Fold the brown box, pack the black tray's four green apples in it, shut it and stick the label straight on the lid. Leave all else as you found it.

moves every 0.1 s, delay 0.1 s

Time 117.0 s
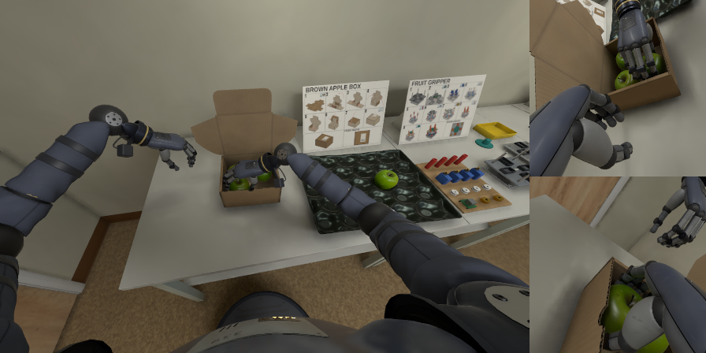C550 R475635351469595499405469498070t514507624i521590626m504593625r488590622l473589609e572607304 L429610358500600500411500455031t515476625i521431625m504430625r487429622l472428609e377577278

R500514500t499516499i500492500m501495500r500498500
R500509500t500505500i500497500m500498500r500499500
Rt500499500i500501500m500501500r500501500l500501500
Rt500498500i500502500m499502500r500502500l500502499
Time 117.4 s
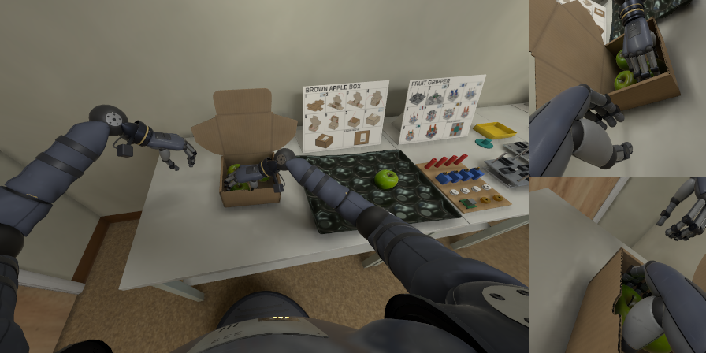C550 R475640351469595499405469498073t514504624i522591625m504594625r488591622l472590609e571609303 L429610358500600500411500455031t515476625i521431625m504430625r487429622l472428609e377577278

Rt500498500i500504500m500504500r500504500l500503499
Rt500498500m500504500r500504500l500504499
Rm500504500
Ri500499500m500504500
R500497500m500505499
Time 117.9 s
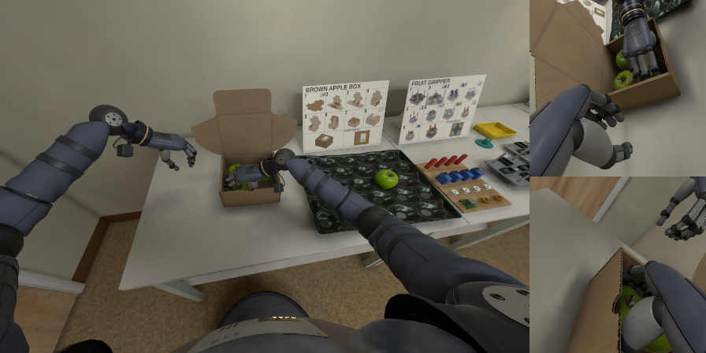C550 R475640351469595499405469498078t514502624i522594625m504595626r488595622l473592608e571609303 L429610358500600500411500455031t515476625i521431625m504430625r487429622l472428609e377577278

R500487499
R500476499m500505499
R499465500e505486510
R500458500
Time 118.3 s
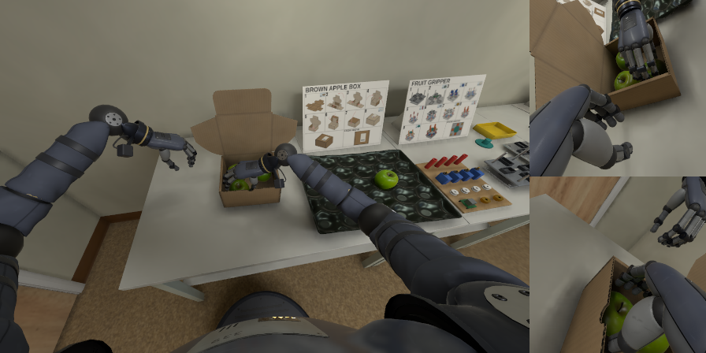C550 R475630351469595500405469498079t514502624i522593625m504599625r488595622l473592608e573605306 L429610358500600500411500455031t515476625i521431625m504430625r487429622l472428609e377577278

R504454500t500497500i500501500m500499500l500503499
R510454501500501500500t501493500i499505500m500500501r500504500l499507497
R527466503500503499500t501489500i499506501m500503501r500508500l500508497
R543483504499505498500m500504500r500508500l499508496
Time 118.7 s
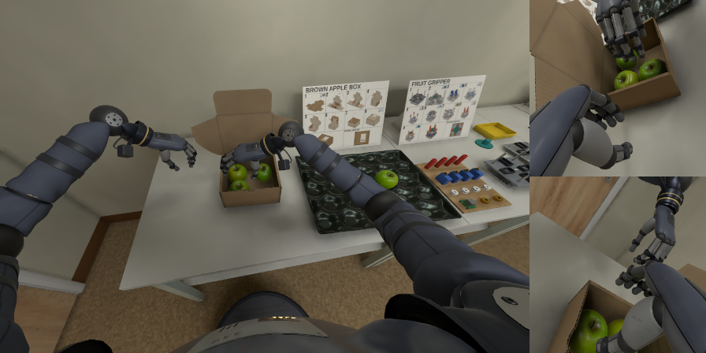C550 R481612352470595501405470500089t514495624i521598626m504601626r487599622l472597606e578598310 L429610358500600500411501455031t515476625i521431625m504430625r487429622l472428609e377577278

R551493505499507498500i500505500
R552498505499507498500
R552499505499507497500
R551499505499506497500
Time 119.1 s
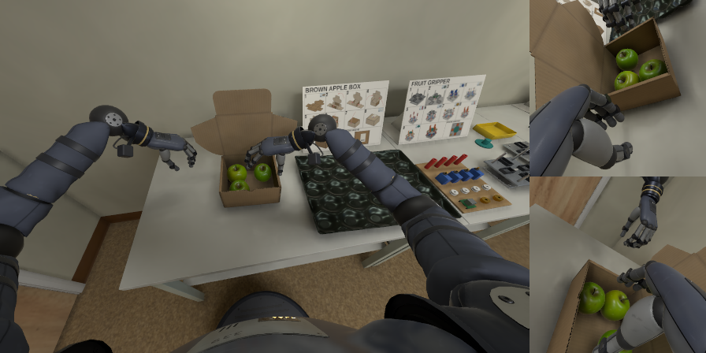C550 R504610354473596503404473511096t515491624i521601626m504604625r487603622l472602603e594596303 L429610358500600500411501455031t515476625i521431625m504430625r487429622l472428609e377577278

R551500505498506497500
R552500505499507497500
R552500505499507497500
R552499505499506498500e528485480
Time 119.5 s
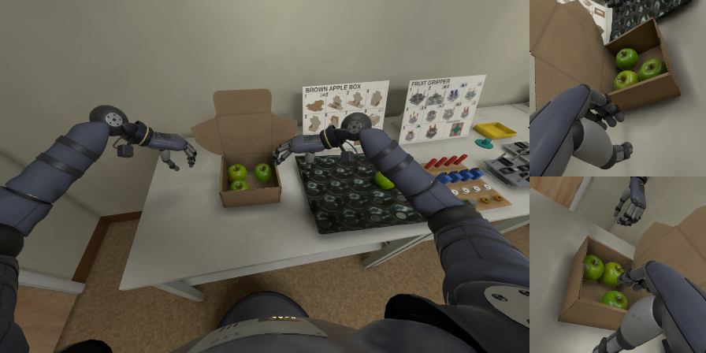C550 R527610356478597504405477521096t515491624i521601626m504604625r487603622l472602603e608591294 L429610358500600500411501455031t515476625i521431625m504430625r487429622l472428609e377577278

R552499506499506497500e527483480
R552499506499507497500
R552499505499507497500
R552500505499507497500
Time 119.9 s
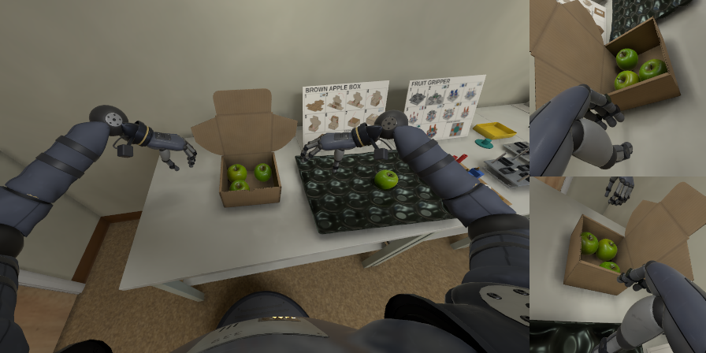C550 R551609359482598505407481531096t515491624i521601626m504604625r487603622l472602603e619584285 L429610358500600500411501455031t515476625i521431625m504430625r487429622l472428609e377577278

R551500505499507497500
R551500505499506497500
R552499505499506497500
R552499505499507497500
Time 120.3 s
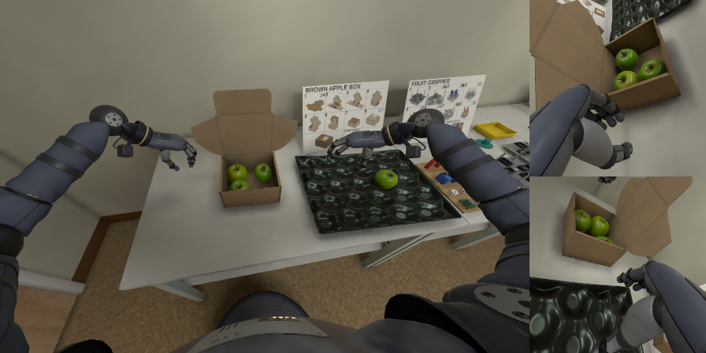C550 R574609361486599505410485541096t515491624i521601626m504604625r487603622l472602603e625578278 L429610358500600500411501455031t515476625i521431625m504430625r487429622l472428609e377577278

R552499505499507497500
R552500505499507497500
R551500506499507497500
R551501506500506497500
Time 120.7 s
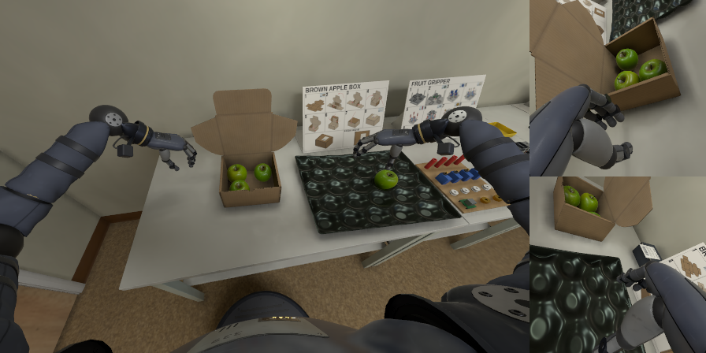C550 R597609364490599505414489551096t515491624i521601626m504604625r487603622l472602603e628574274 L429610358500600500411501455031t515476625i521431625m504430625r487429622l472428609e377577278

R549509505500505498500
R546517504e498500506
R538520504500501499500
R528518503500501499500
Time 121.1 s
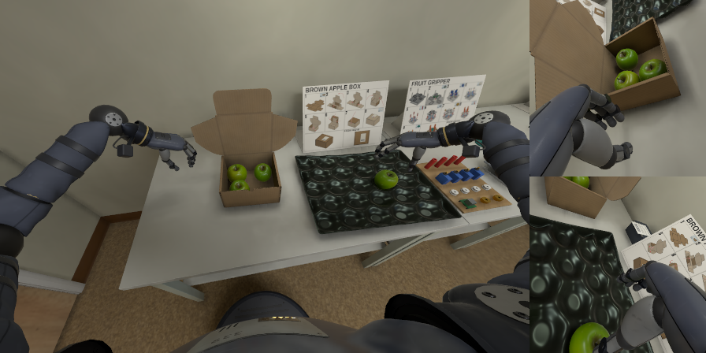C550 R618615366492600506417490555096t515491624i521601626m504604625r487603622l472602603e627574277 L429610358500600500411500455031t515476625i521431625m504430625r487429622l472428609e377577278

R515512501
hold
hold
hold
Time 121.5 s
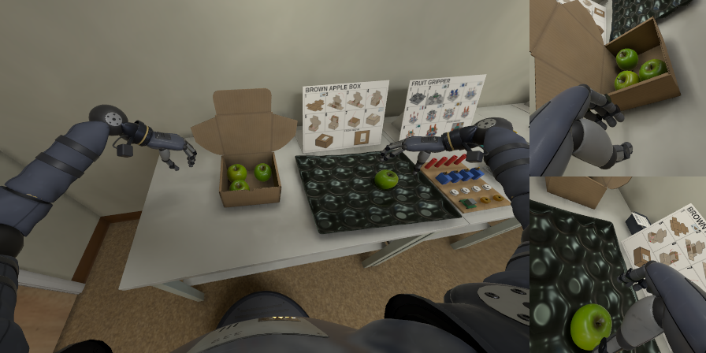C550 R621618366492600505417491555096t515491624i521601626m504604625r487603622l472602603e626575278 L429610358500600500411500455031t515476625i521431625m504430625r487429622l472428609e377577278

R500514500t500506501i500499500m500496500r500496500l500499501
R501529500t500507501i500498500m500495500r500495500l501495503
R501537499m500495500r500495500
R500539499499500499500i500502499m500495500r500496500l500497501
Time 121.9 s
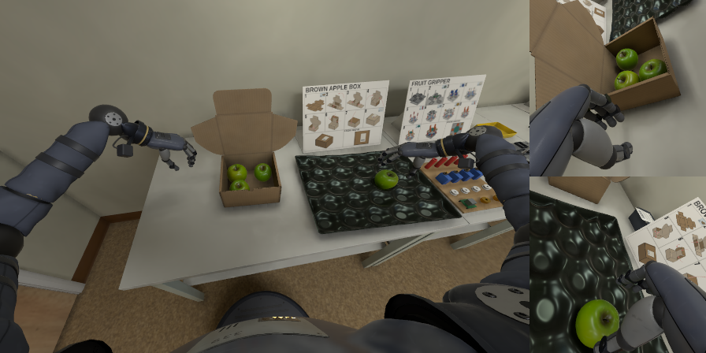C550 R622628366492600505417491555085t515497625i521596627m504599625r488599622l472599605e624579278 L429610358500600500411500455031t515476625i521431625m504430625r487429622l472428609e377577278

R499535499m500497500l500498501
R499527500500500500500
R500515500t500501500i500507498
Rt500508501i500504499m500498500
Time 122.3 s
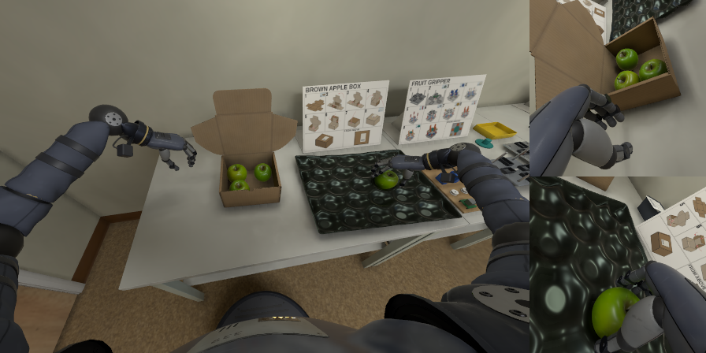C550 R622640366493600504417492555083t515498625i521596627m504596625r488597622l472597606e622584280 L429610358500600500411500455031t515476625i521431625m504430625r487429622l472428609e377577278

Rt500500499i500504498m500499500
Rt500502499m500496500r500496500l500497501
Rt500496499m500495500r500495500l500496502
R500500500t500497500m500495500r500495500l500497501
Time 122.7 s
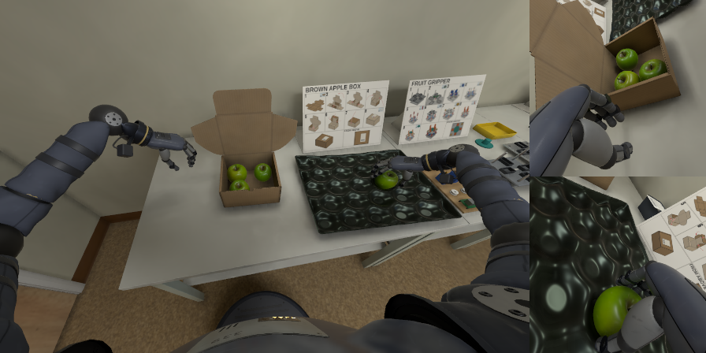C550 R622640366493600505417492555079t515500624i520596627m504593625r488593622l472594607e622584280 L429610358500600500411500455031t515476625i521431625m504430625r487429622l472428609e377577278

Ri501504498m500495500r500495500l500494502
Ri501505498m500500501r500495500l500491501
Rt500507501m500499500r500502500l500502499
Rt501515501i500502500m500498500
Rt501522500i500497500m500495499
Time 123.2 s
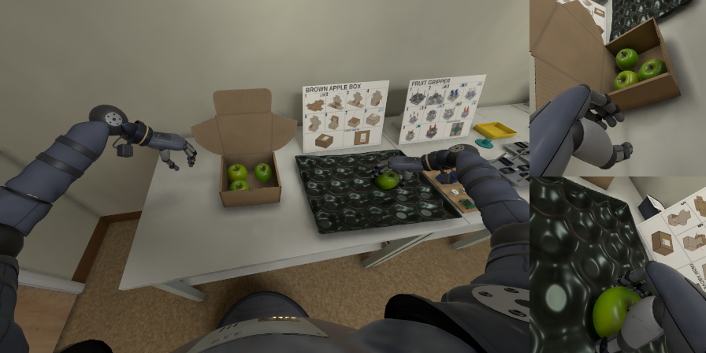C550 R622640366493600505417492555078t515500625i521596627m504591626r488590622l472589608e622584280 L429610358500600500411500455031t515476625i521431625m504430625r487429622l472428609e377577278

Rt501520500i500496501m500494500l500502500
Rt500516499i500495501m500490499r500499500l500499501
Rt499513499i500497501m501486499r500498500
Ri500495501m501485499
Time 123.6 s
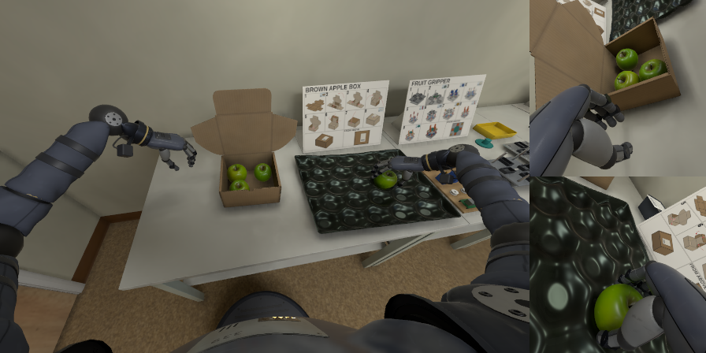C550 R622640366493600504417492555071t516508625i521594628m504594625r488592622l472593608e622584280 L429610358500600500411500455031t515476625i521431625m504430625r487429622l472428609e377577278

R500498500t498514499r500498500
R500488500l500499500
R500475500t499516499m500488499
R500464500
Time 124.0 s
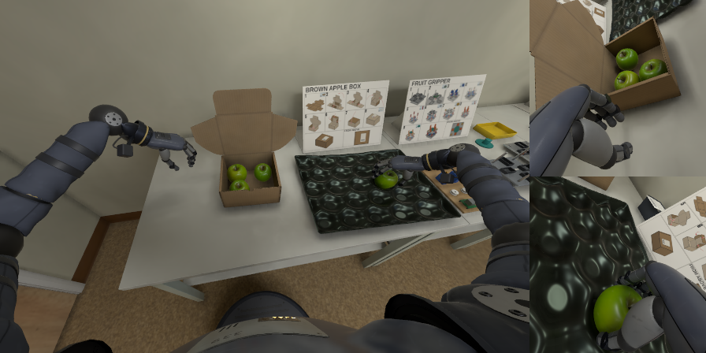C550 R621637366493600504417492555071t515506625i521592628m504592626r488590622l473591608e623582279 L429610358500600500411500455031t515476625i521431625m504430625r487429622l472428609e377577278

R500457500
R499452499e509480497
R495451499e508480497
R484455498500499500500e507483496
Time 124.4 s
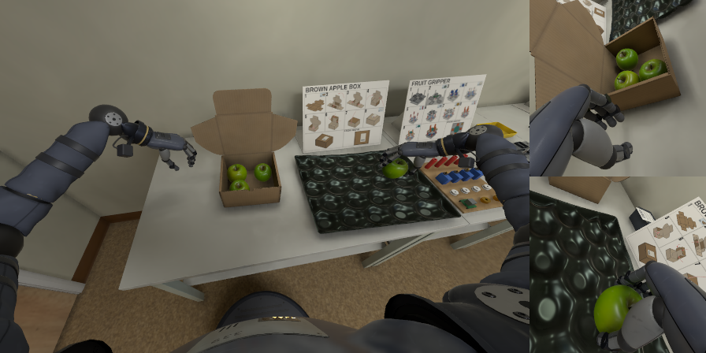C550 R621618365493600504417492555071t515506625i521592628m504592626r488590622l472591608e626574277 L429610358500600500411500455031t515476625i521431625m504430625r487429622l472428609e377577278

R470463497
R459477496500498500500
R452489496500497501500
R449496496500498501500
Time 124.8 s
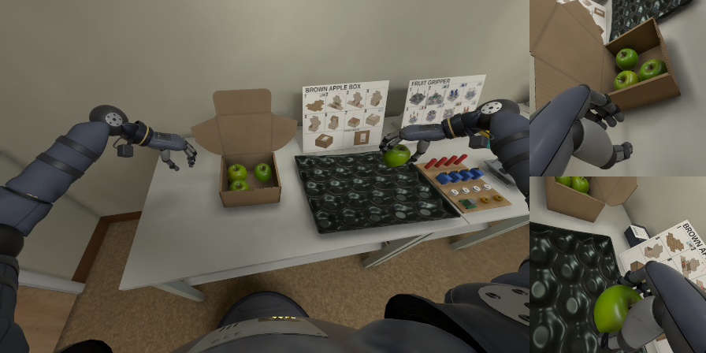C550 R607605364494600504416492553071t515506625i521592628m504592626r488590622l472591608e628571275 L429610358500600500411500455031t515476625i521431625m504430625r487429622l472428609e377577278

R448499495500498500500
R448499495500497500500
R449498495500497501500
R449498495501498501500t498517499i499498500m501488499
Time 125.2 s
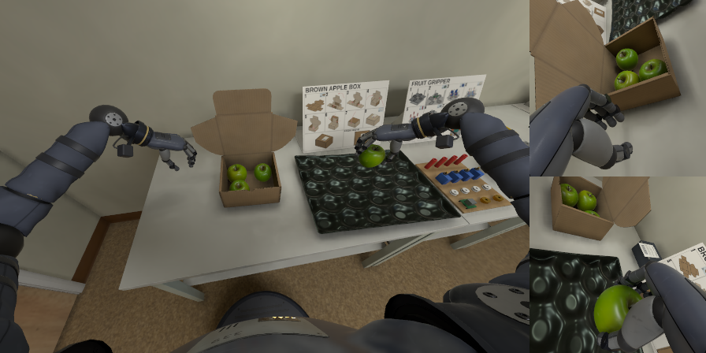C550 R584604362494600504414493550071t515506625i521592628m504592626r488590622l472591608e627575277 L429610358500600500411500455031t515476625i521431625m504430625r487429622l472428609e377577278

R449499495501498500500
R448499495500497500500
R448498495500497501500
R448498496500498501500e484511520
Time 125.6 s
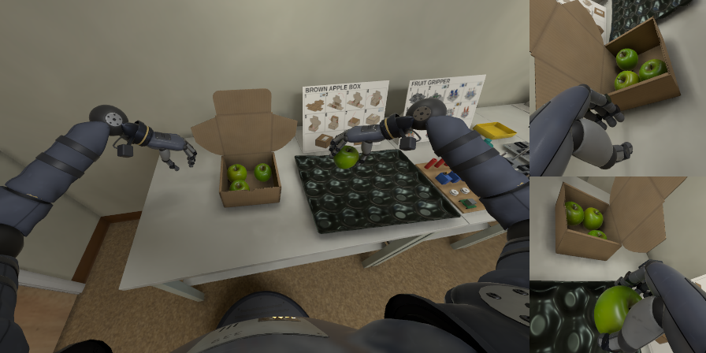C550 R561604360493600504412492546071t514505625i521592628m504591626r488590622l472591608e621580284 L429610358500600500411500455031t515476625i521431625m504430625r487429622l472428609e377577278

R449498495500498500500e483509521
R449498495500497500500t501518500i500499500m501490499
R449499495501497501500
R448499495501498501500
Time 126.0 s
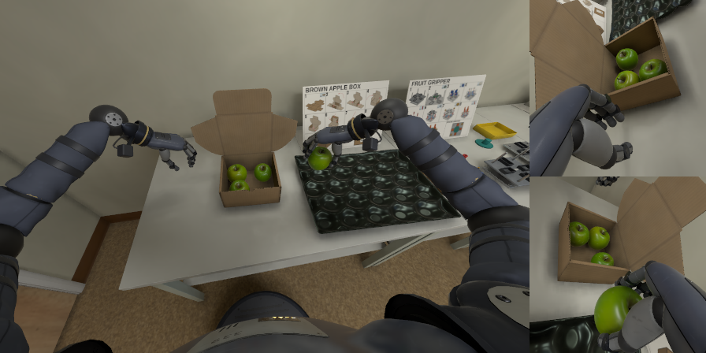C550 R538604358493600503410492543071t514505625i521592628m504591626r488590622l472591608e612585294 L429610358500600500411500455031t515476625i521431625m504430625r487429622l472428609e377577278

R448498495500498500500
R449498495500497500500
R449499495
R449499495500498500500
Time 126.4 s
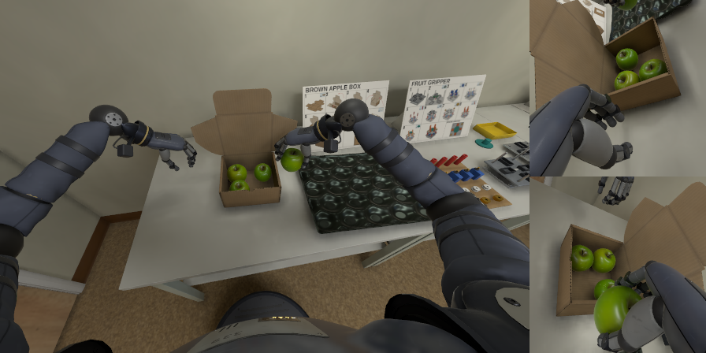C550 R515604356493600503409492540071t514505625i521592628m504591626r488590622l472591608e598589305 L429610358500600500411500455031t515476625i521431625m504430625r487429622l472428609e377577278

R452501495500497500500
R467511496
R484519498
R495514499501500501500
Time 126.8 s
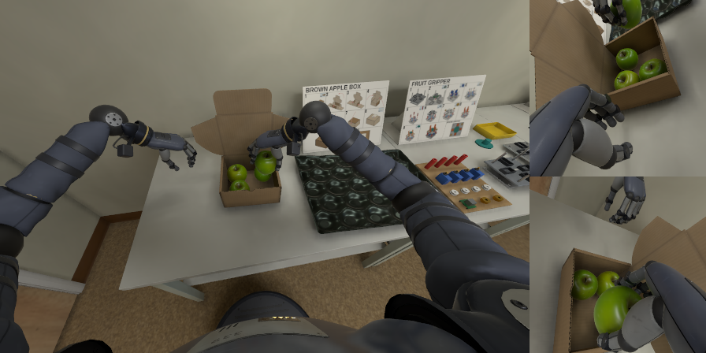C550 R497607354493600502407493537071t514505625i521592628m504591626r488590622l472591608e588592310 L429610358500600500411501455031t515476625i521431625m504430625r487429622l472428609e378577278

Rt502518499m500490499
hold
R500499500
R500502500
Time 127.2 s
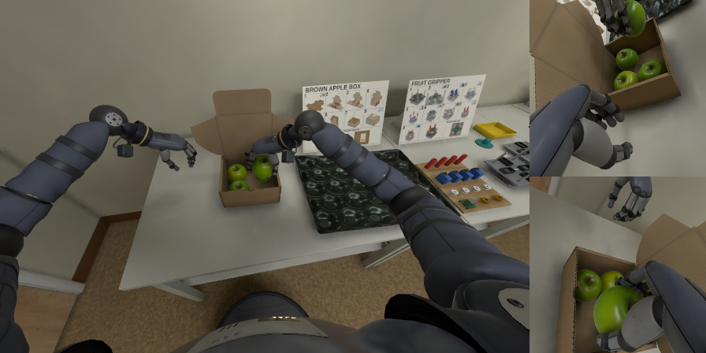C550 R496609354492600503407492537071t515505625i521592628m504591626r488590622l472591608e587593309 L429610358500600500411500455031t515476625i521431625m504430625r487429622l472428609e377577278

R500512501
R499523501
R498533501
R499537501
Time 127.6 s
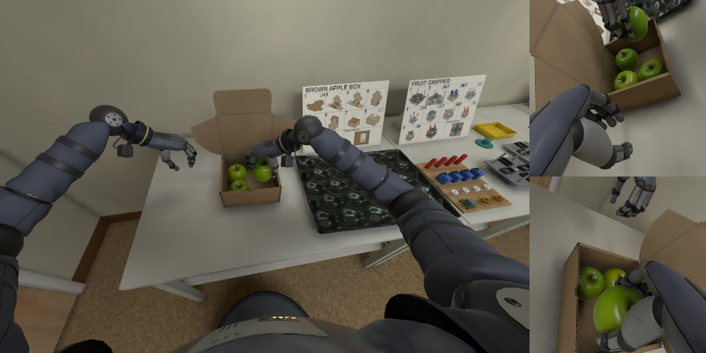C550 R496617355492600503407492537071t516505625i521592628m504591626r488590622l472591608e587597307 L429610358500600500411500455031t515476625i521431625m504430625r487429622l472428609e377577278

R500535500
R500530500
R500523499t499518499
R500517499
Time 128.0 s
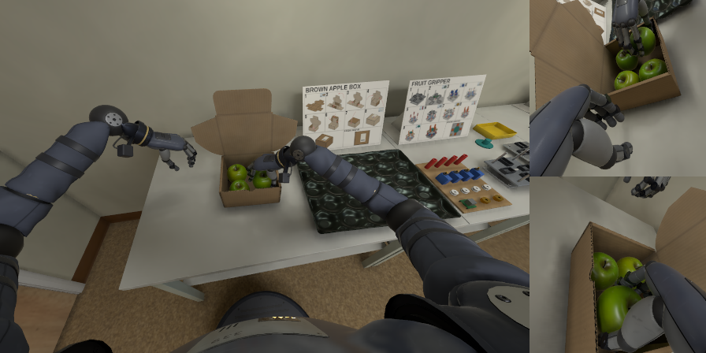C550 R496632355492600503407492537071t516505625i521592628m504591626r488590622l472591608e587602303 L429610358500600500411500455031t515476625i521431625m504430625r487429622l472428609e377577278

R500515500
R500514500t499513500i500499500m500492499
R500508499t500504500i500500501m500497500
R500502499t500499500i500501500m500501500r500501500l500501500
